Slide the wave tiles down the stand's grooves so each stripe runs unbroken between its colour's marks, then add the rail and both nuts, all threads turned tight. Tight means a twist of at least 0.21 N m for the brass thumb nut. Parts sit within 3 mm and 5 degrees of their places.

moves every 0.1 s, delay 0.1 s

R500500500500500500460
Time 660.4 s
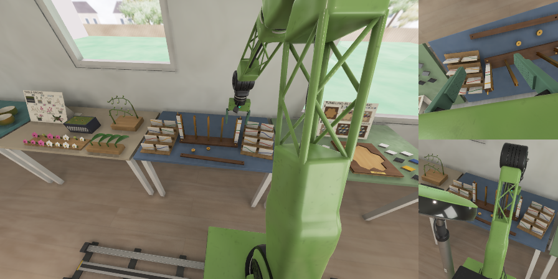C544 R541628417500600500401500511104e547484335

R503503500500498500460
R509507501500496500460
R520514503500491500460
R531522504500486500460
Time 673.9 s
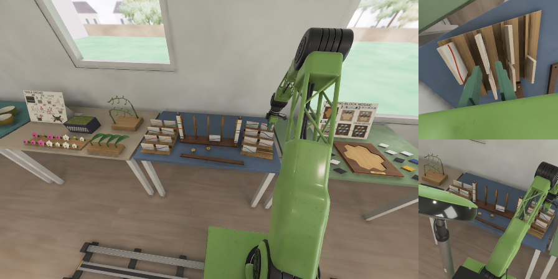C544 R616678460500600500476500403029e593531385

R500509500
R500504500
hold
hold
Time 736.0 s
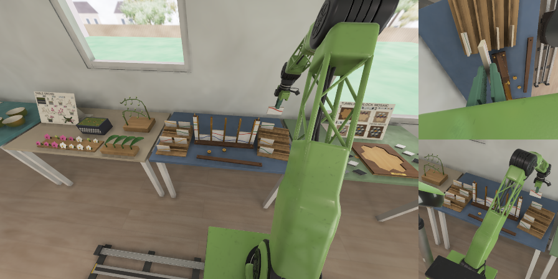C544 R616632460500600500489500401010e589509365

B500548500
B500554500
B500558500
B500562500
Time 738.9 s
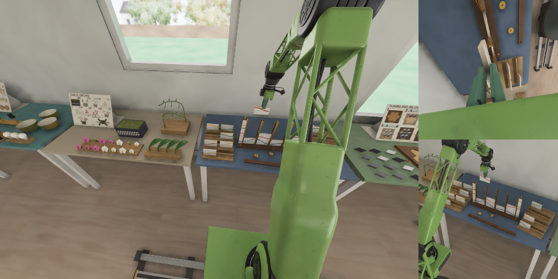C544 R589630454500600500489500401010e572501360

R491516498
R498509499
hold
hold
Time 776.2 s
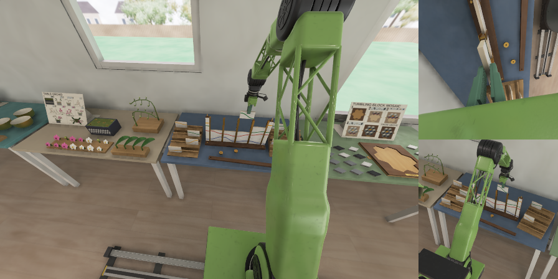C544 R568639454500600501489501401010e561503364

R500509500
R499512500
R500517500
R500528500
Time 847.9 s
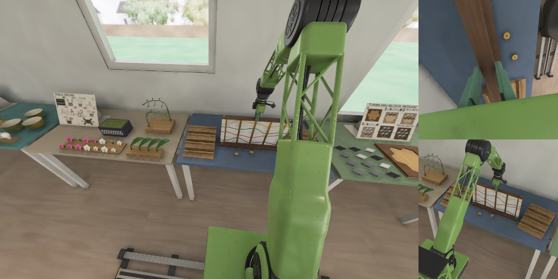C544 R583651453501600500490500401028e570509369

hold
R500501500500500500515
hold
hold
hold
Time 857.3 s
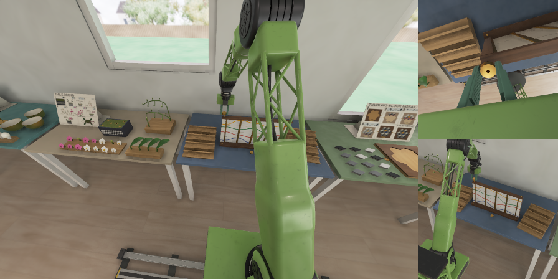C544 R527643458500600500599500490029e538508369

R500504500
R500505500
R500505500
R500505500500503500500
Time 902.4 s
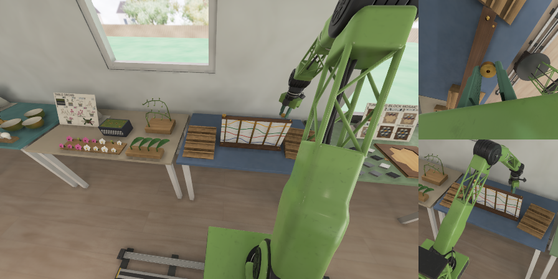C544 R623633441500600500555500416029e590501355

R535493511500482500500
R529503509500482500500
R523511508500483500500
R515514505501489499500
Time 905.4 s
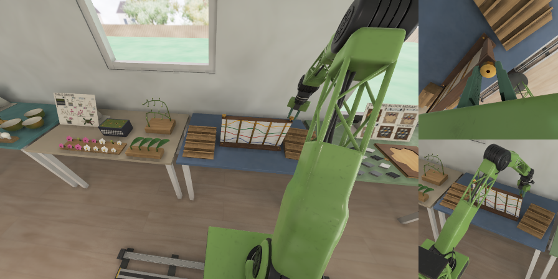C544 R640645446500600500579500439029e602511363

R500505499
R500504500500509500500
R500502500500526500500
R500500500500538500500
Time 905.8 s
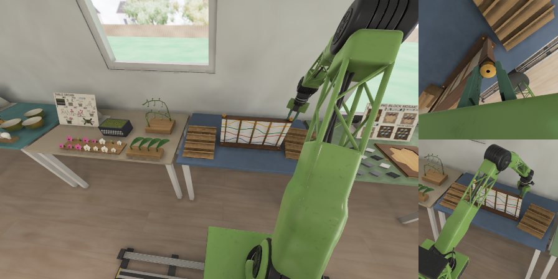C544 R640647446500600500576500435029e603512363

R500500500500541500500
R500500500500541500500
R500500500500542500500
R500500500500542500500
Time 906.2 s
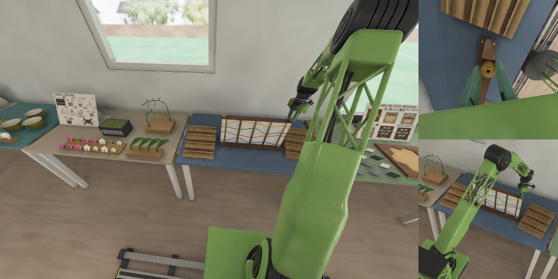C544 R640647446500600500528500404029e603512363

R500500500500541500500
R500500500500541500500
R500500500500542500500
R500500500500542500500
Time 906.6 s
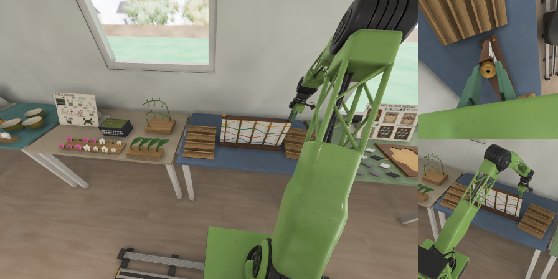C544 R640647446501600500466500406029e602512363

R500500500500541500500
R500500500500541500500
R500500500500541500500
R501500500500542500500
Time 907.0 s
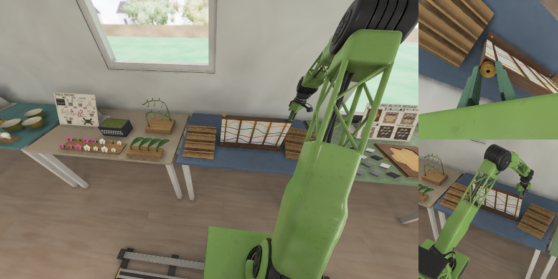C544 R640647446500600500418500443029e603512364

R501500500500542500500
R500500500500541500500
R500500500500541500500
R500500500500542500500
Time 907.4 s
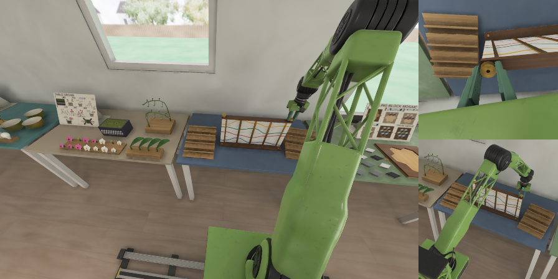C544 R640647446500600500400500502029e603512364

R501500500500542500500
R501500500500541500500
R501500500500541500500
R500500500500542500500
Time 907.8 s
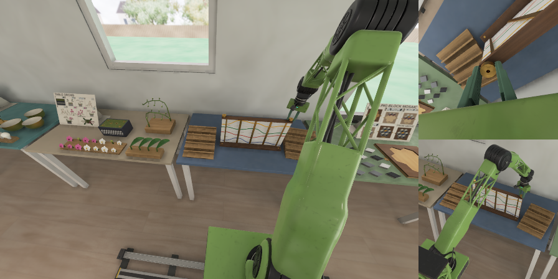C544 R640647446500600500420500560029e603512364

R500500500500542500500
R501500500500541500500
R501500500500541500500
R501500500500542500500
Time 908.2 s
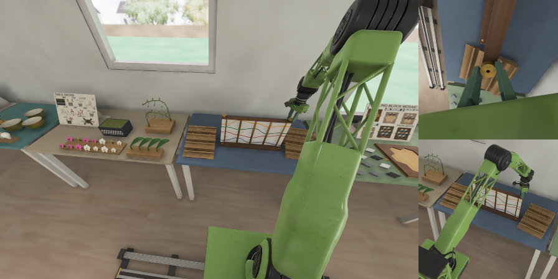C544 R640647446500600500470500596029e603512364

R500500500500542500500
R500500500500541500500
R500500500500541500500
R501500500500542500500
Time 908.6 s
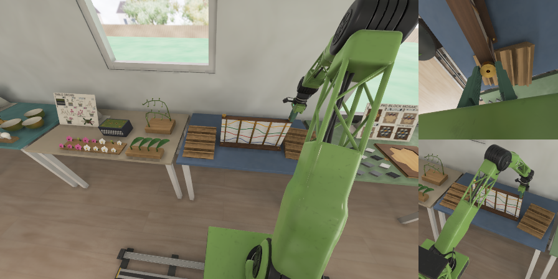C544 R640647446500600500532500595029e603512364

R501500500500542500500
R500500500500541500500
R500500500500541500500
R500500500500542500500
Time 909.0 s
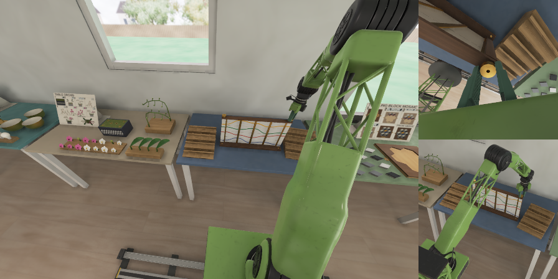C544 R640647446500600500581500558029e603512363

R500500500500542500500
R500500500500536500500
R500500500500526500500
R500501500500516500510
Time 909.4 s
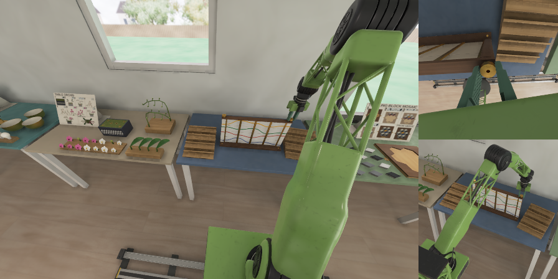C544 R640647446500600500600500503029e603512363

R500501500500508500507
R500500500
hold
hold
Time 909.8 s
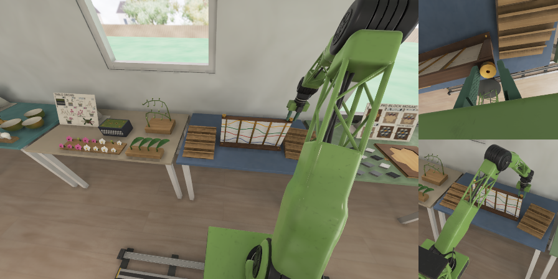C544 R640647446500600500599500487036e603512363

hold
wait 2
R500500500500483500500
R500500500500465500500
R500500500500459500500
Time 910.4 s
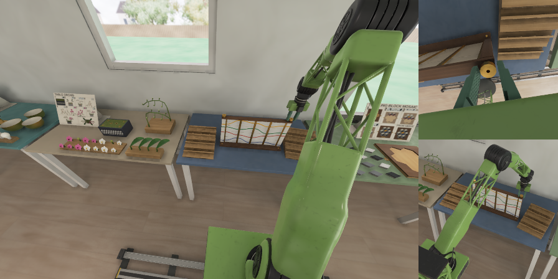C544 R640647446500600500600500505036e603512363

R500500500500459500500
R500500500500459500500
R500500500500458500500
R500500500500458500500
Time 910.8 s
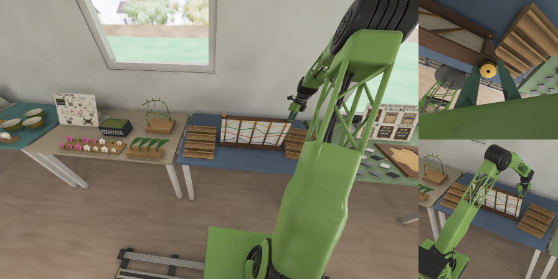C544 R640647446500600500578500562036e603512364

R500500500500459500500
R500500500500459500500
R500500500500458500500
R500500500500458500500
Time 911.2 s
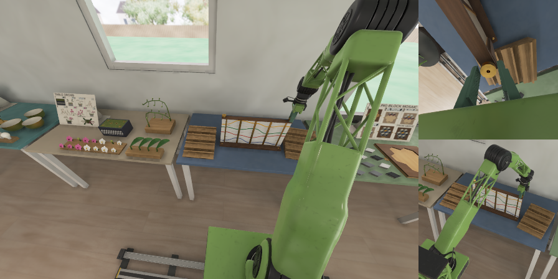C544 R640647446500600500527500596036e603512364

R500500500500459500500
R500500500500459500500
R500500500500459500500
R500500500500459500500
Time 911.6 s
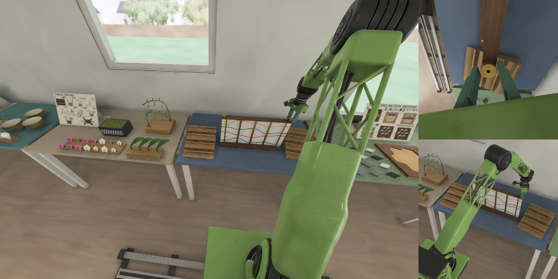C544 R640647446500600500466500594036e603512364

R500500500500458500500
R500500500500458500500
R500500500500459500500
R500500500500459500500
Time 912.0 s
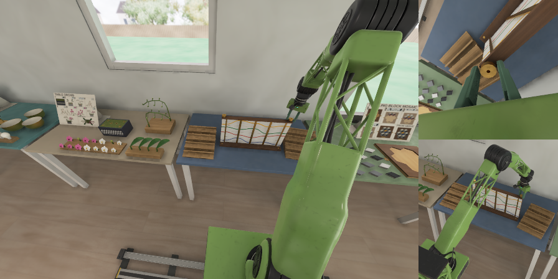C544 R640647446500600500417500556036e603512364

R500500500500459500500
R500500500500458500500
R500500500500458500500
R500500500500459500500
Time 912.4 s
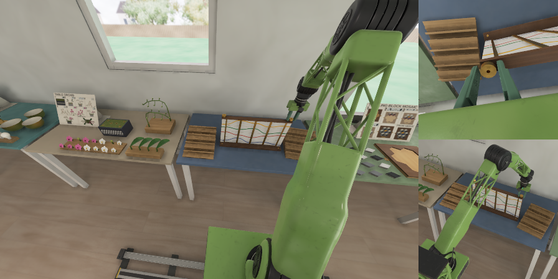C544 R640647446500600500400500497036e603512364

R500501500500459500500
R500501500500459500500
R500500500500458500500
R500499500500458500500
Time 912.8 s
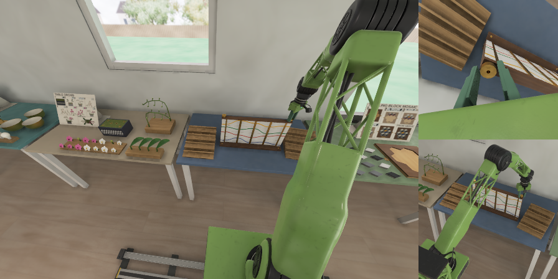C544 R640647446500600500420500439036e603512364

R500500500500459500500
R500500500500459500500
R500500500500459500500
R500500500500459500500
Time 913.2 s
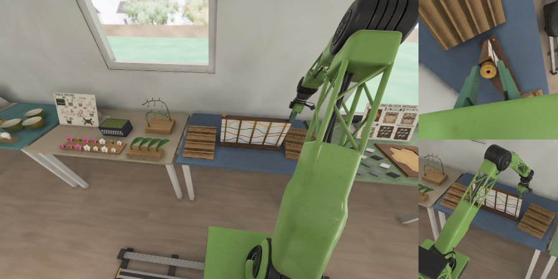C544 R640647446500600500471500404036e603512364

R500500500500458500500
R500500500500458500500
R500500500500459500500
R500500500500459500500
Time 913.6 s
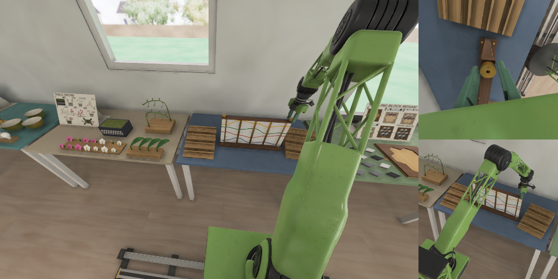C544 R640647446500600500532500405036e603512364

R500500500500460500500
R500500500500468500500
R500500500500479500484
R500500500500489500500
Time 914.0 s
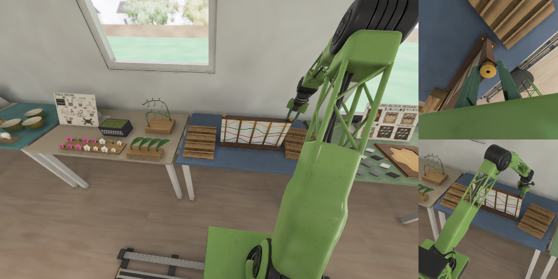C544 R640647446500600500575500434036e603512364

R500500500500499500500
R500500500500516500500
R500500500500533500500
R500500500500541500500
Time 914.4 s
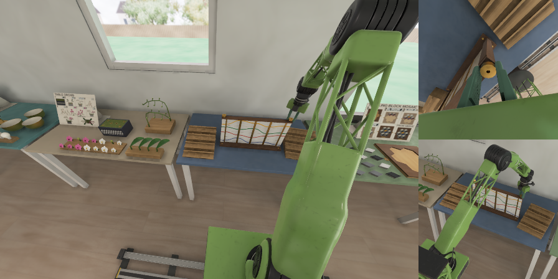C544 R640647446500600500568500427029e603512364

R500500500500542500500
R500500500500541500500
R500500500500541500500
R500500500500542500500
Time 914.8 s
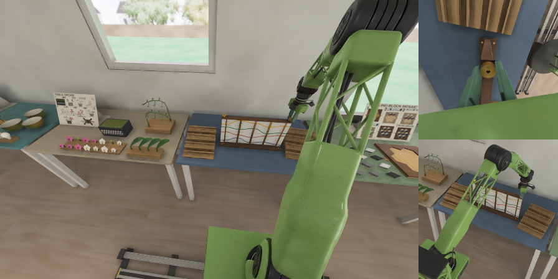C544 R640647446500600500512500401029e603512364

R500500500500542500500
R500500500500541500500
R500500500500541500500
R500500500500542500500
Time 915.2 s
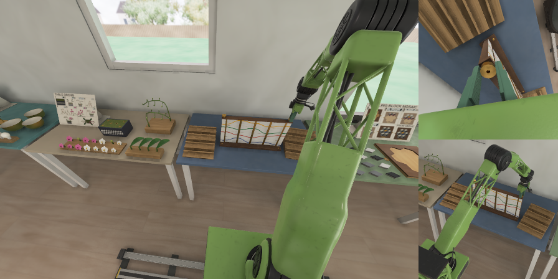C544 R640647446500600500452500412029e603512364

R500500500500542500500
R500500500500541500500
R500500500500541500500
R500500500500542500500
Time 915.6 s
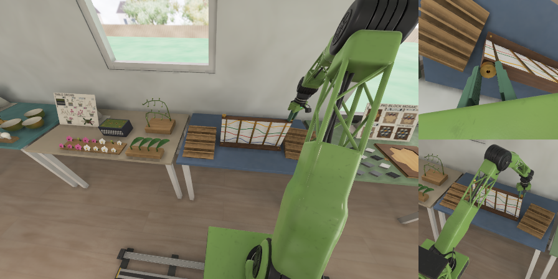C544 R640647446500600500410500457029e603512364

R500500500500542500500
R500500500500541500500
R500500500500541500500
R500500500500542500500
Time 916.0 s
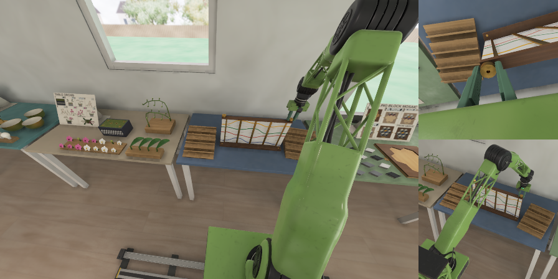C544 R640647446500600500402500518029e603512364

R500500500499542500500
R500500500499541500500
R500500500500541500500
R500500500500542500500
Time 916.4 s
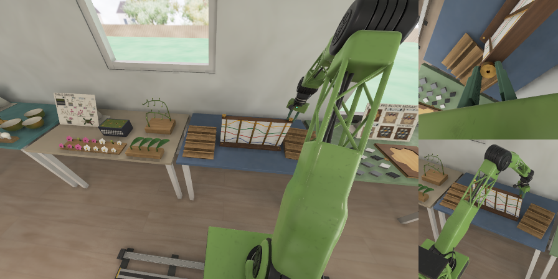C544 R640647446500600500431500572029e603513364

R500500500500542500500
R500500500500541500500
R500500500500541500500
R500500500500542500500
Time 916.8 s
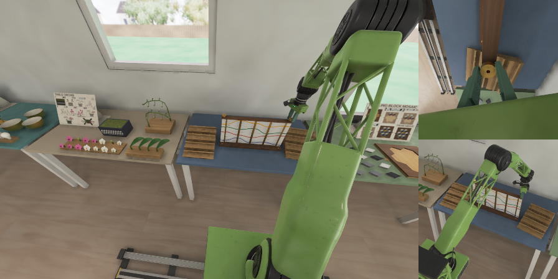C544 R640647446500600500486500599029e603513364

R500500500500542500500
R500500500500541500500
R500500500500541500500
R500500500499542500500
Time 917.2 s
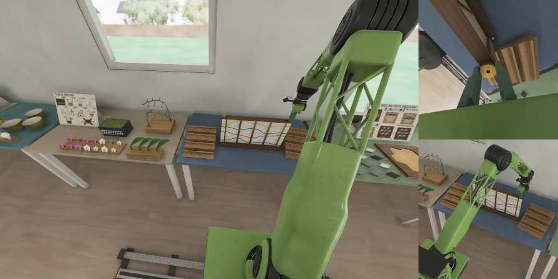C544 R640647446500600500546500589029e603512364

R500500500499542500500
R500500500500541500500
R500500500500541500500
R500500500500542500500
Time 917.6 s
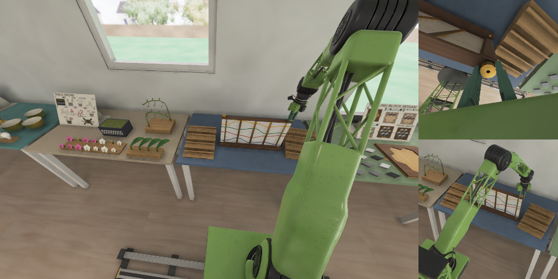C544 R640647446500600500589500545029e603512364

R500500500500540500500
R500500500500531500500
R500500500500521500510
R500500500500512500507
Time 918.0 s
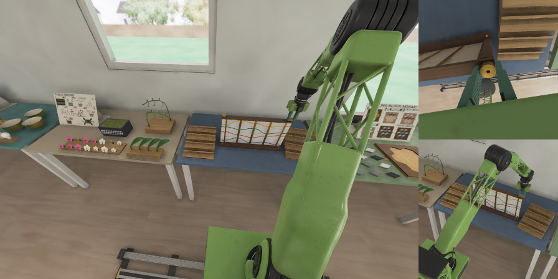C544 R640647446500600500600500494029e603512364

hold
hold
hold
hold
